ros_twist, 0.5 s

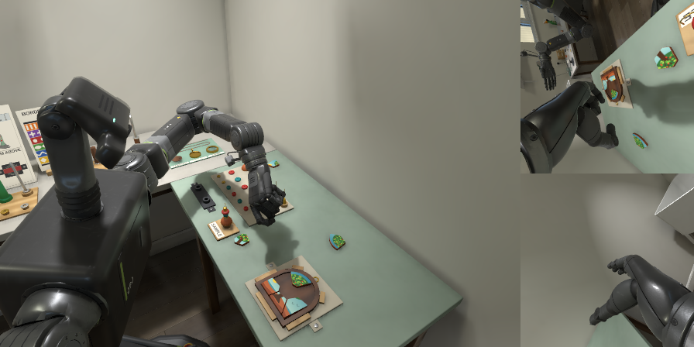R 476 -324 259, 55 83 9, 83 -55 0, 96, tips 15 -12 123, 21 106 124, 4 106 125, -13 107 122, -28 104 102. L 426 175 129, 67 -13 -73, 42 88 22, 29, tips 16 -16 107, 16 -78 108, 6 -43 74, -10 -40 66, -21 -40 59. Base. Camera 357 -440 678, 3 83 -56, 100 -5 -2

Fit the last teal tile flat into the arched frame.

right_twist: {linear: {x: -0.002, y: 0.001, z: 0.001}, angular: {x: 0.00, y: 0.00, z: 0.00}}
right_gripper: {position: 0.096}
right_thumb: {thumb_x: 0.000, thumb_y: 0.000, thumb_z: 0.000}
right_index: {index_x: 0.000, index_y: 0.000, index_z: 0.000}
right_middle: {middle_x: 0.000, middle_y: 0.000, middle_z: 0.000}
right_ring: {ring_x: 0.000, ring_y: 0.000, ring_z: 0.000}
right_little: {little_x: 0.000, little_y: 0.000, little_z: 0.000}
left_twist: {linear: {x: 0.019, y: 0.278, z: 0.012}, angular: {x: -0.07, y: -0.23, z: 0.77}}
left_gripper: {position: 0.030}
left_thumb: {thumb_x: 0.000, thumb_y: 0.000, thumb_z: 0.000}
left_index: {index_x: 0.000, index_y: 0.000, index_z: 0.000}
left_middle: {middle_x: 0.000, middle_y: 0.000, middle_z: 0.000}
left_ring: {ring_x: 0.000, ring_y: 0.000, ring_z: 0.000}
left_little: {little_x: 0.000, little_y: 0.000, little_z: 0.000}
cmd_vel: {linear: {x: 0.000, y: 0.000}, angular: {z: 0.000}}
